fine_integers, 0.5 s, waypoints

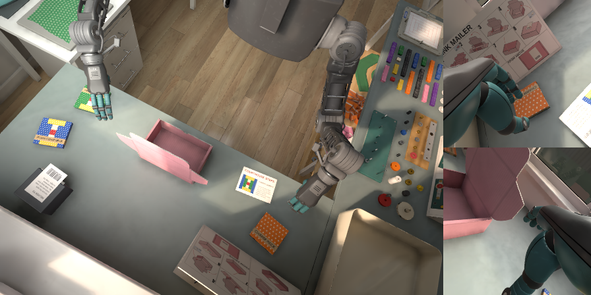R 506 -385 958, 14 9 -99, 78 60 16, 96, tips 15 -34 109, 21 126 111, 4 126 112, -12 127 108. L 506 340 953, 6 0 -100, -98 21 -6, 33, tips 15 -23 124, 21 -71 125, 4 -71 125, -12 -72 121. Base. Camera 802 80 1814, -36 -5 -93, -44 89 13
50649,-38514,95809,13535,27359,2154,9600,1517,-3380,10881,2130,12552,11078,384,12578,11235,-1223,12683,10783,50588,33961,95326,-19504,24059,-616,3334,1494,-2255,12405,2136,-7083,12547,396,-7095,12514,-1204,-7214,12116,0,0,0

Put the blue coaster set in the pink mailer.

57058,-47227,94552,14724,25805,363,9600,1481,-2805,11299,2129,11831,11628,386,11867,11773,-1228,11973,11358,50614,33954,95331,-19505,24058,-619,3359,1481,-2256,12404,2129,-7058,12554,398,-7055,12524,-1202,-7218,12112,-15,1,-1
